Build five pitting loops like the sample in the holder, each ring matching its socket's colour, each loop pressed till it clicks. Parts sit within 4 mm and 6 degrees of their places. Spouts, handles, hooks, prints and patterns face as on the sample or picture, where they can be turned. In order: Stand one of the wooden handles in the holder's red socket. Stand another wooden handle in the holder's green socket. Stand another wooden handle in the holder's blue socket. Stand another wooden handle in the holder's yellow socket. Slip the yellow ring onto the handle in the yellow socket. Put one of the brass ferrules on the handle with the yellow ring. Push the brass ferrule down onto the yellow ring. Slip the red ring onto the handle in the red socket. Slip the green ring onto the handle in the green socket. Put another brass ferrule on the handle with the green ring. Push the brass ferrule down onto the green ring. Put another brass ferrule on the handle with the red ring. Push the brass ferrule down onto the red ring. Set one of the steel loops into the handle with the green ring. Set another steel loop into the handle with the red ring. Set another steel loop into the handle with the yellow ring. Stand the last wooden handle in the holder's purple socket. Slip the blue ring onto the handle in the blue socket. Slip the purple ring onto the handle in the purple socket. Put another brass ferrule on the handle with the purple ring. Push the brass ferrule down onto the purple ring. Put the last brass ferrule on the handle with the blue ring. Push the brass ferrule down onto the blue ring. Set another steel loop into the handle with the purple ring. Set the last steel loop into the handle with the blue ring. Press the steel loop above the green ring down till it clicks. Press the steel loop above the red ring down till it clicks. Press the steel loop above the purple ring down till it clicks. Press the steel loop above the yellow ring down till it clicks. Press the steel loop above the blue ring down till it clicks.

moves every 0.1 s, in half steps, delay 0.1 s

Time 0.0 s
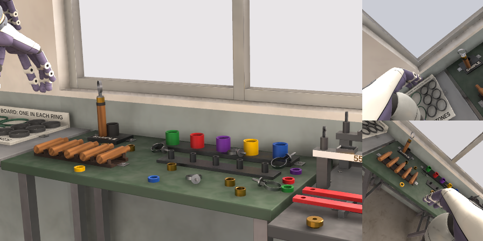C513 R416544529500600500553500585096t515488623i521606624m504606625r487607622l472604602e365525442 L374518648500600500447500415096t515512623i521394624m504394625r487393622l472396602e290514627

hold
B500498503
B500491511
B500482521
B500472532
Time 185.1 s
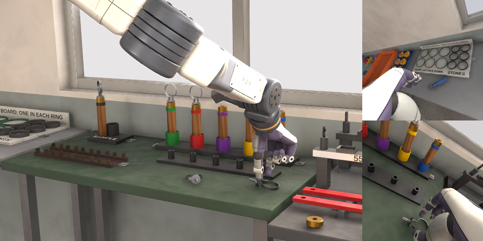C513 R541596548488599507559501581013t515527624i515566626m506544575r490540566l478539560e491515462 L344518615500600500523500403096t515512623i521394624m504394625r487393622l472396602e300514541

hold
hold
R495504503500492500500
R489508507502486500500
R491516506502488500500
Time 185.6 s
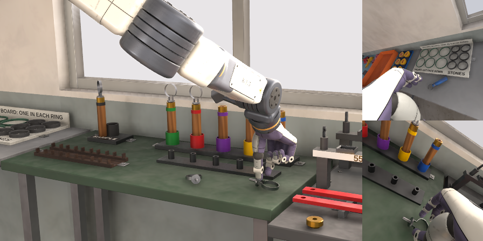C513 R540596548488599507558501581013t515527624i515566626m506544575r490540566l478539560e491515462 L344518615500600500523500403096t515512623i521394624m504394625r487393622l472396602e300514541

R497522503t500506500i500495500
R500520500
R500514500t500506500i500494500
R500508500t500505500i501494500
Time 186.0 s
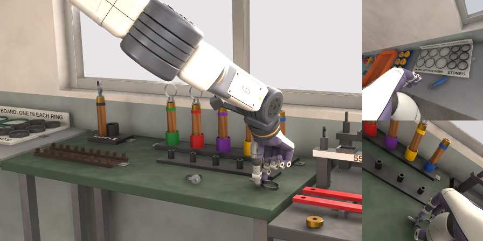C513 R539600549488599507553501585007t515531625i515563626m506544575r490540566l478539560e491517464 L344518615500600500523500403096t515512623i521394624m504394625r487393622l472396602e300514541

R500506500t500505500i501494500
Rt500501500i500497500
Rt500505498i500495498m500500499r500500499l501500499
Rt501509496i501491496m500500497r500500497l501500497
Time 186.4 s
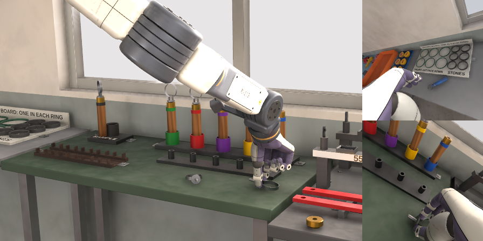C513 R539601549488599507554501584003t515533625i516559626m506544575r490540566l478539560e491517464 L344518615500600500523500403096t515512623i521394624m504394625r487393622l472396602e300514541

Rt501510496i502490496
Rt501506498i501494498m500500497r500500497l501500497
R499490502500498498500t500504499i500496499m500500497r500500497l500500497
R498476507500496494500m500500497
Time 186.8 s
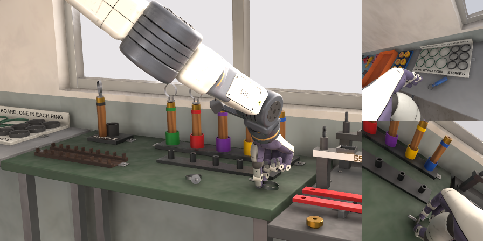C513 R539601549488599507554501584001t515534624i516558625m506544572r490540563l479539557e491517464 L344518615500600500523500403096t515512623i521394624m504394625r487393622l472396602e300514541

R495464514503492487500m500500497r500501498l500501499
R491464523505488478500
R487466530507484471500
R484470537509480469500
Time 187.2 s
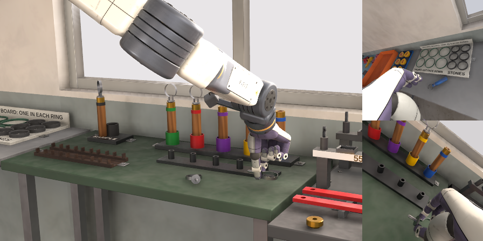C513 R539596551496600508549495587002t515534624i516558626m506544568r490540561l479540555e491515462 L344518615500600500523500403096t515512623i521394624m504394625r487393622l472396602e300514541

R485472539508478467500
R485472541508480465500
R483474541508480465500
R483476541508480465500
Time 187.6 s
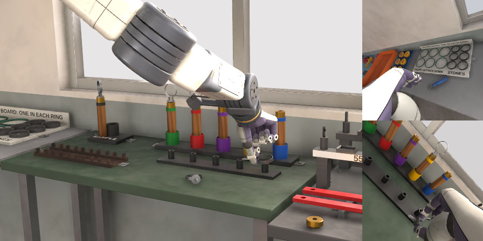C513 R537589559517597514533481592002t515534624i516558626m506544568r490541560l479540555e488518460 L344518615500600500523500403096t515512623i521394624m504394625r487393622l472396602e300514541

R483478541508478465500
R485478541508478467500
R485478541508478467500
R485478541508478467500
